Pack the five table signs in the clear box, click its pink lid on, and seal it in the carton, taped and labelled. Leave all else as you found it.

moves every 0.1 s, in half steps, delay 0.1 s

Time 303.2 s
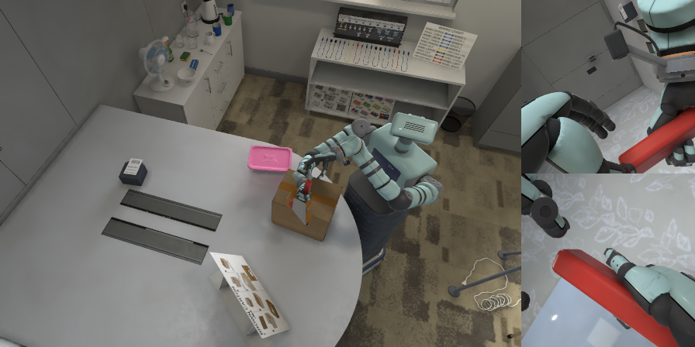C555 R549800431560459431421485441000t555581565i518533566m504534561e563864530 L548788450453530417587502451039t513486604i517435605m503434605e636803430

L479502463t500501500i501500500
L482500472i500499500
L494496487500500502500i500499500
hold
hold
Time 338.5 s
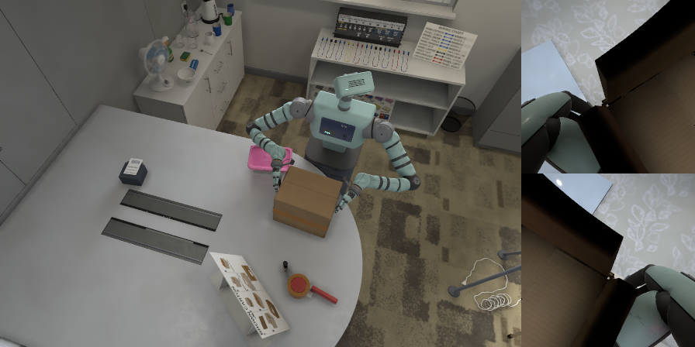C555 R518883494506570429470433432038t511505605i512574605m505537563e484887602 L589883463444570455529567568038t512495605i512426605m505463562e692886505

Rt503500500
Rt504500500 Li502501500
Rt505500500i502500501 Lt503501500
Rt506500500i503500501 Li503501500
R504492497504498497500 L496492503504502497500t504501500i503501501
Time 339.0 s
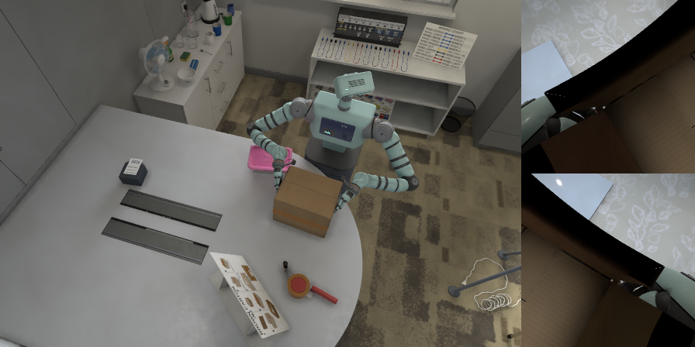C555 R518883494506570429470433432038t509505604i511574606m505537563e484887602 L588883464444570455529567568038t511495604i511426605m505463562e692886505

R503474495511498494500t507500500 L496474499513502494500
R501460492521500491500i503500500 L493460495521502491500i504501501
R500462488529500488500t508500500i504500500 L491464491527502488500t505500500
R500472486530498486500 L491472491533502487500
R500478486532498486500t509501501 L491478491533502487500i505501500e479440466
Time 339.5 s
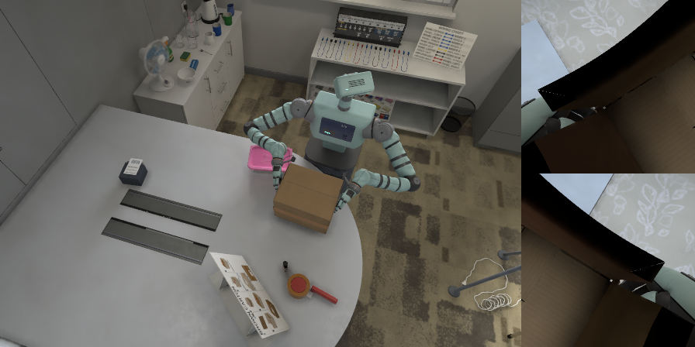C555 R517876492513582444465451420038t510504604i512573605m505537563e479874594 L587876461451582471534549580038t511496604i511426605m505463562e688875497

R500482488532498486500 L491482491532502486500t506500501
R500486488532498486500 L491486491532502486500
R500488488532500484500t509501500 L491490491533502487500
R500494486532500484500i504501500 L491494493533502487500t506499500
R500500486532498486500t510502500 L491498493533502487500i504501501
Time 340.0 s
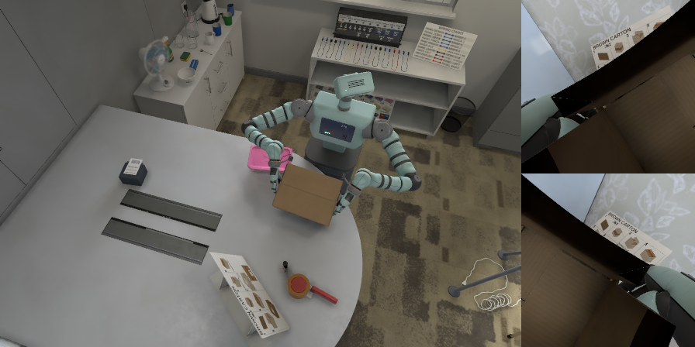C555 R516874489523592469461480410038t511504604i513573605m505537563e478864586 L586874458461592495538521590038t512495605i512426605m505463562e684864491

R502504488532498486500 L491504493533502487500t506499500
R503506490532500484500t510501500 L489508495535500487500t507500500
R503510490532498484500t510501500 L490512499535500487500
R503516492530498486500i502500500 L492516501533500487500i504502501
R503520494530498486500 L492520503533500487500
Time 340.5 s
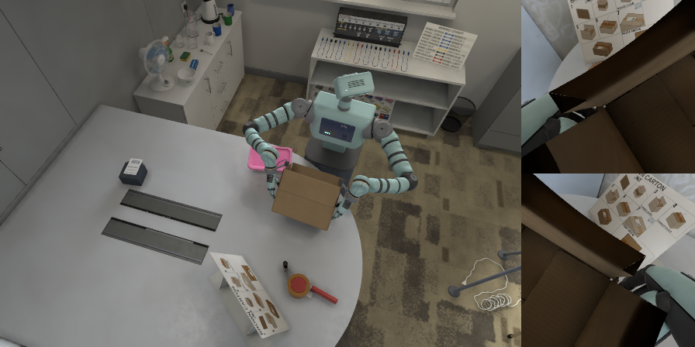C555 R514878486537593502462517409038t512505604i513574605m505537563e481856574 L585878456475593527537483591038t512495604i513425605m505463562e674856487

R503524494532498486500t510501500 L493522505533500487500i504503501
R503528494532500486500i502499501 L493528505533500489500
R505530493530500486500t511501500 L493532505533500489500t507501500i504503500
R505534495530500486500 L493534505533500489500
R506538497532500486500 L493538507533500489500t507501500i504503500
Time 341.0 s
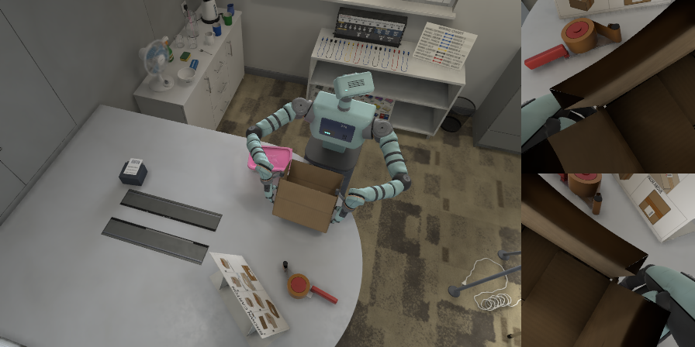C555 R513887485548583530467548419038t512505604i513574606m505537563e487855564 L585887456486583554532452581038t513495604i513426605m505463562e665855485

R508542497532500486500 L493542509533498489500
R508544499530500486500 L495542509533498489500
R508544501528500486500t512502500 L495542509531500490500t507500500
R508540501525500491500 L495540511525500493500
R510534501513500494500 L495534511514500496500
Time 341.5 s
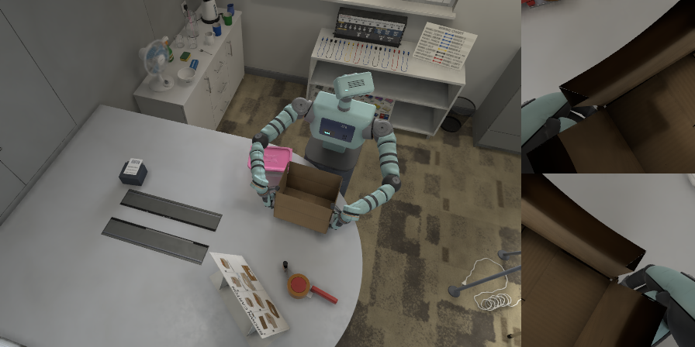C555 R513900486556565552475573436038t512505604i513574606m505537563e496857553 L585900457493565576525427564038t513495604i513426605m505463562e654858485

R505522505504500497500 L501522508506500499500
R485506512t512501500 L518506500i503503500
R468494518t505502501i500498500 L537494493t502499500i500503500
R463484523496502503500t496506500i499495500m500500499 L543484492496500503500t497492500i498506500m500500499
R469474522493500505500t493513499i499489499m500500497 L540474495490502501500t495498500i497500500m500500501
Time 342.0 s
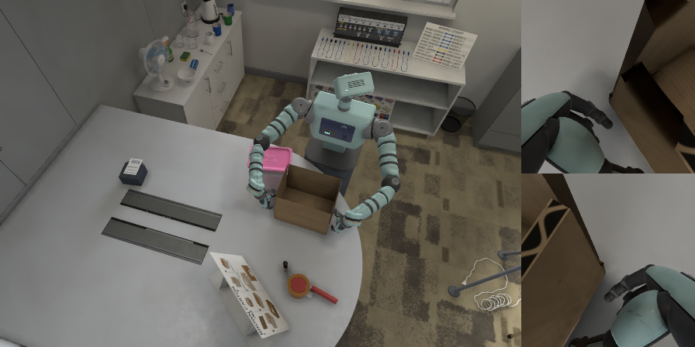C555 R507902489556564552475573436034t518507605i514572606m505537562e494858555 L591902456493564577525427563034t516494604i514430605m505463562e658859486

R481460523485498510500t495498500i499501500m500499500 L533460502482502502500m500500501
R491446525480496513500t497495500i499504500m500500501 L524444511476504505500
R500434526476494515500 L517434520471506506500
R506428527472494518500 L513428522466506505500e541478505
R506426527470494518500 L513426522466506505500e539476507
